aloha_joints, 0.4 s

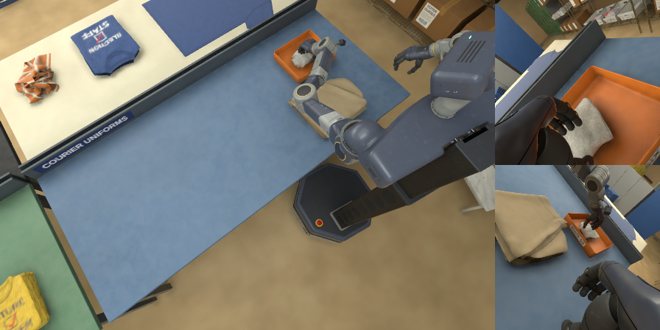R joints 106 55 -71 118 86 -90 -33, 333 -346 973, 0 0 -100, 79 61 0, 44, tips 15 17 124, 21 76 125, 4 76 125, -13 77 122, -28 79 109. L joints -7 69 -76 42 33 -54 52, 677 -72 868, 9 1 -100, -99 14 -9, 46, tips 15 -17 124, 21 -77 125, 4 -79 125, -13 -77 122, -28 -80 109. Torso joints 580. Base. Camera -69 673 2016, 30 -15 -94, -47 -88 -1
[-0.127, 1.209, -1.319, 0.734, 0.569, -0.947, 0.907, 0.48, 0.015, -0.017, 0.124, 0.021, -0.077, 0.125, 0.004, -0.079, 0.125, -0.013, -0.077, 0.122, -0.028, -0.080, 0.109, 1.854, 0.954, -1.240, 2.058, 1.497, -1.572, -0.576, 0.46, 0.015, 0.017, 0.124, 0.021, 0.076, 0.125, 0.004, 0.076, 0.125, -0.013, 0.077, 0.122, -0.028, 0.079, 0.109, 0.580, 0.000, 0.000, 0.000]

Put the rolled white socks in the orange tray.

[-0.117, 1.276, -1.302, 0.767, 0.651, -1.038, 0.854, 0.49, 0.015, -0.016, 0.124, 0.021, -0.077, 0.125, 0.004, -0.078, 0.125, -0.013, -0.078, 0.122, -0.028, -0.080, 0.109, 1.856, 0.952, -1.242, 2.057, 1.495, -1.571, -0.578, 0.46, 0.015, 0.017, 0.124, 0.021, 0.076, 0.125, 0.004, 0.076, 0.125, -0.012, 0.077, 0.122, -0.028, 0.078, 0.109, 0.581, 0.000, 0.000, 0.000]
